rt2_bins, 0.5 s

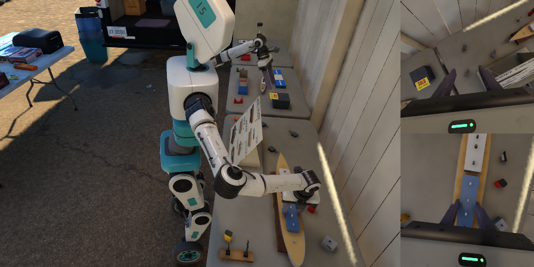R 409 -455 98, 6 22 -97, 97 -26 0, 47. L 540 264 318, 33 -24 -91, -58 -82 0, 70. Base. Camera -48 -1061 1016, 10 79 -61, 99 -12 0

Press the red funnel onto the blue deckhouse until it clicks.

0 128 127 134 128 128 128 127 128 128 128 128 128 128 116 128 128 128
